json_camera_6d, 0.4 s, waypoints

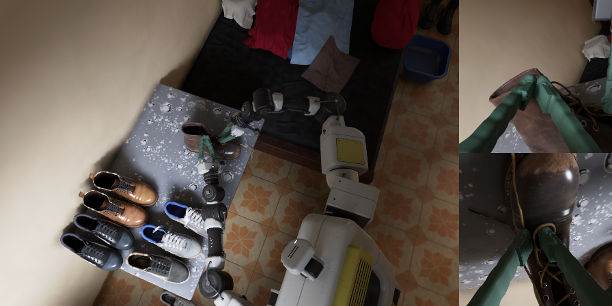R -33 -70 1602, -51 41 75, -6 86 -51, 10. L -109 -65 1498, -17 -94 30, 71 9 69, 0. Camera 1540, -4 -38 -93
{"right": {"position": [-0.033, -0.070, 1.602], "rotation": [0.857, 0.303, 0.418, -0.056, 0.860, -0.508], "gripper": 0.010}, "left": {"position": [-0.109, -0.065, 1.498], "rotation": [0.679, -0.335, -0.653, 0.713, 0.092, 0.695], "gripper": 0.000}}

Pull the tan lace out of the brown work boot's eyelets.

{"right": {"position": [-0.031, -0.072, 1.598], "rotation": [0.858, 0.304, 0.415, -0.058, 0.859, -0.509], "gripper": 0.010}, "left": {"position": [-0.103, -0.069, 1.489], "rotation": [0.679, -0.334, -0.654, 0.714, 0.092, 0.694], "gripper": 0.000}}
